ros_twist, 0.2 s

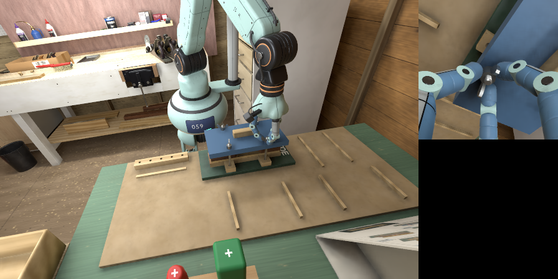R 454 190 137, 0 1 -100, -100 -4 0, 15, tips 0 -15 147, 14 8 147, -13 8 147. Base. Camera 918 -15 522, -79 4 -61, 14 98 -11

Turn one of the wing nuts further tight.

twist: {linear: {x: 0.000, y: 0.000, z: 0.000}, angular: {x: 0.00, y: 0.00, z: 0.00}}
gripper: {position: 0.000}
thumb: {thumb_x: 0.000, thumb_y: -0.015, thumb_z: 0.001}
index: {index_x: 0.011, index_y: 0.004, index_z: 0.001}
middle: {middle_x: 0.024, middle_y: -0.011, middle_z: 0.000}
cmd_vel: {linear: {x: 0.000, y: 0.000}, angular: {z: 0.00}}
